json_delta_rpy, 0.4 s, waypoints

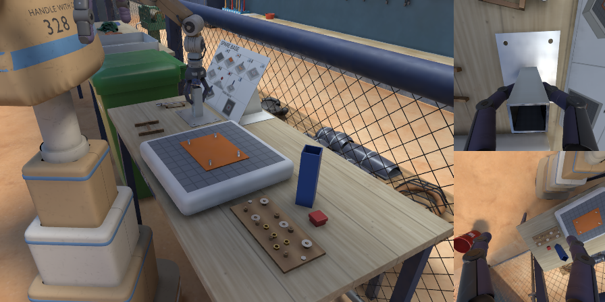R 322 -344 529, 0 0 -100, 0 100 0, 126, tips 0 -74 146, 0 74 147. L 314 535 77, 0 0 -100, 85 52 0, 34, tips 0 25 146, 0 -25 147. Base. Camera 502 -813 599, -4 87 -50, 100 4 -1

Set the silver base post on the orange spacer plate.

{"right": {"position": {"x": -0.3, "y": -0.5, "z": 0.0}, "rotation": {"roll": 0.1, "pitch": -0.1, "yaw": 0.0}}, "left": {"position": {"x": -0.3, "y": 0.1, "z": 5.5}, "rotation": {"roll": 0.1, "pitch": -0.6, "yaw": 0.0}, "grip": 0.13, "thumb": {"thumb_x": 0.0, "thumb_y": -30.3, "thumb_z": -13.7}, "index": {"index_x": 0.0, "index_y": 41.9, "index_z": -21.7}}, "base": {"forward": 0.2, "left": 0.0, "turn_left": 0.0}}
